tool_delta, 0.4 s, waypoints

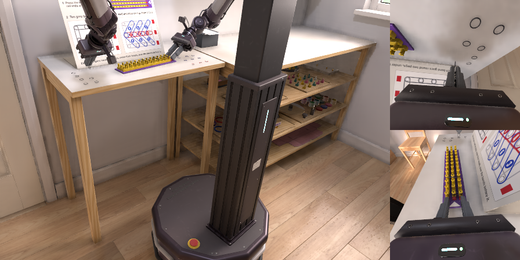R -86 397 1326, -58 58 -58, -71 -1 71, 27. L -382 368 1086, -47 74 47, -71 0 -71, 2. Base. Camera 1216, 3 51 86, 100 -7 0

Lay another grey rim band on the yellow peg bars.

R490496505500497501500 L491415478501500501504 B500500500
